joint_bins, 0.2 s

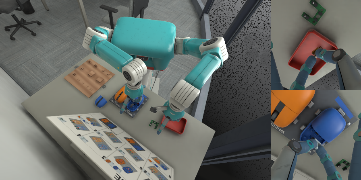R joints 140 22 -97 51 130 -95 -8, 538 22 69, 0 0 -100, 45 89 -1, 3, tips 0 -7 123, 89 0 115, 0 9 123, -92 0 112. L joints 141 46 -116 59 -46 91 -85, 601 197 72, -1 0 -100, -46 -89 0, 3, tips 0 9 123, 90 0 114, 0 -8 122, -93 0 112. Torso joints 138. Base. Camera 844 75 644, -53 -8 -84, -18 98 2

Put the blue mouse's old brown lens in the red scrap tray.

125 126 128 130 126 132 130 0 128 128 128 128 128 128 128 128 128 128 128 128 125 131 128 128 125 127 124 0 128 128 128 128 128 128 128 128 128 128 128 128 128 128 128 128
